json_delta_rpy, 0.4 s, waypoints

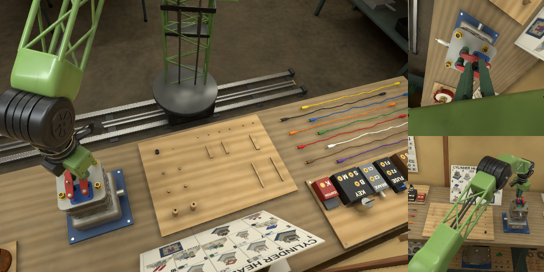R 1075 -275 250, -1 0 -100, 51 86 0, 13. Base. Camera 1339 -39 864, -53 9 -85, 4 100 9

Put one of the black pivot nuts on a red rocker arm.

{"arm": {"position": {"x": 4.4, "y": -4.0, "z": -0.4}, "rotation": {"roll": -0.2, "pitch": -0.5, "yaw": 2.8}, "grip": 0.00}, "base": {"forward": 0.1, "left": 0.0, "turn_left": 0.0}}
